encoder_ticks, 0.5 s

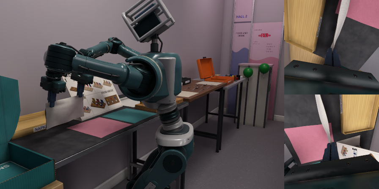R joints 116 12 -103 101 -79 81 11, 422 8 1016, 22 -6 -97, 94 -24 23, 2. L joints 114 48 -108 110 -84 76 135, 471 191 1003, 21 -6 -97, -94 25 -22, 2. Torso joints 364. Base. Camera -184 1163 1263, 22 -96 -19, -97 -23 0
3367,2180,876,3200,1147,2969,2171,2,3349,2600,822,3299,1096,2913,3585,2,364,0,0,2048

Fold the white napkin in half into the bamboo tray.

3364,2190,840,3151,1076,2957,2139,0,3313,2538,832,3205,1045,2841,3545,0,364,0,0,2048
